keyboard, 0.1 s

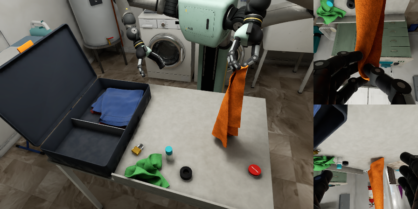R -92 644 940, 41 70 -59, 82 0 57, 110, tips 0 -65 145, 23 63 147, 0 63 147, -23 63 147. L 244 412 571, -34 66 -67, 89 0 -46, 2, tips 0 5 144, 23 -14 143, 0 -15 148, -23 -1 145. Base. Camera 853, -7 70 71, 99 10 0

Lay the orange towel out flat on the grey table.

R> x1 L> x2
